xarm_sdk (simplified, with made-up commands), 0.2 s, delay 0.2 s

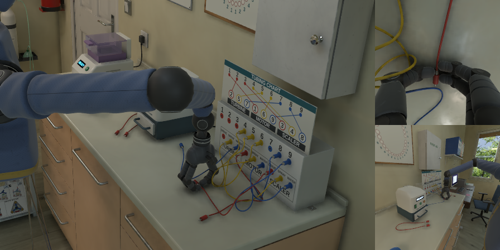R 704 -296 903, 0 0 -100, -98 -20 1, 6, tips 0 -17 159, 15 10 161, -15 14 160. Base. Camera 79 -1747 1909, 33 84 -44, 94 -34 5
arm.set_servo_cartesian([704.2, -296.3, 903.5, 179.7, -0.1, -78.4])
arm.set_gripper_position(35)
arm.move_thumb(0.0, -16.7, 158.8)
arm.move_index(15.2, 10.0, 160.5)
arm.move_middle(-15.2, 14.3, 160.5)
base.move(0.0, 0.0, 0.0)

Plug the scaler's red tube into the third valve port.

arm.set_servo_cartesian([704.3, -296.4, 903.1, 179.7, -0.1, -78.4])
arm.set_gripper_position(0)
arm.move_thumb(0.0, -11.5, 155.7)
arm.move_index(15.2, 3.6, 157.7)
arm.move_middle(-15.2, 9.4, 157.5)
